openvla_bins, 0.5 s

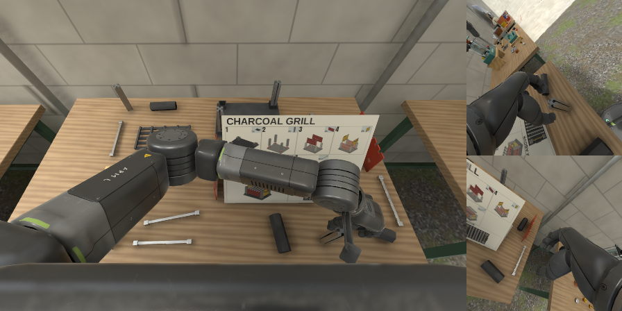R 496 33 394, 0 53 85, 9 -85 53, 40, tips 15 19 125, 24 74 125, 6 74 125, -10 40 66, -22 39 59. L 275 176 498, 0 53 85, -99 -10 6, 56, tips 15 -11 125, 24 -82 126, 7 -82 125, -10 -40 66, -22 -39 59. Base. Head 0 58. Camera 1456, 0 -53 -85

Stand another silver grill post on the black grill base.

128 128 128 128 128 128 108 128 128 128 128 128 128 128 128 128 128 128 128 128 128 128 128 142 153 128 129 130 106 127 123 127 128 135 127 128 135 128 128 128 128 128 128 128 128 128 128 128 128
